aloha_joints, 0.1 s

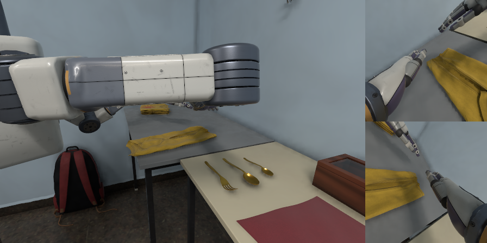R joints 95 45 -105 102 48 -40 53, 643 -134 883, 25 5 -97, 86 44 24, 30, tips 56 104 74, 27 143 97, 4 154 102, -18 145 97, -40 123 85. L joints 44 15 -25 90 39 -73 6, 665 76 869, 11 -24 -96, -88 43 -20, 30, tips 56 -104 74, 26 -143 97, 4 -153 102, -18 -145 98, -40 -123 86. Torso joints 601. Camera 42 -628 1142, 66 68 -31, 72 -70 0
[0.759, 0.265, -0.436, 1.568, 0.684, -1.283, 0.109, 0.31, 0.056, -0.104, 0.074, 0.026, -0.143, 0.097, 0.004, -0.153, 0.102, -0.018, -0.145, 0.098, -0.040, -0.123, 0.086, 1.650, 0.791, -1.838, 1.788, 0.841, -0.694, 0.921, 0.31, 0.056, 0.104, 0.074, 0.027, 0.143, 0.097, 0.004, 0.154, 0.102, -0.018, 0.145, 0.097, -0.040, 0.123, 0.085, 0.601]

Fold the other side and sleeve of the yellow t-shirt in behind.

[0.820, 0.243, -0.436, 1.455, 0.693, -1.275, 0.087, 0.31, 0.056, -0.104, 0.075, 0.026, -0.143, 0.097, 0.004, -0.153, 0.101, -0.018, -0.145, 0.098, -0.040, -0.123, 0.086, 1.650, 0.792, -1.838, 1.788, 0.841, -0.693, 0.921, 0.31, 0.055, 0.104, 0.074, 0.027, 0.143, 0.097, 0.004, 0.154, 0.102, -0.018, 0.145, 0.097, -0.040, 0.123, 0.085, 0.601]
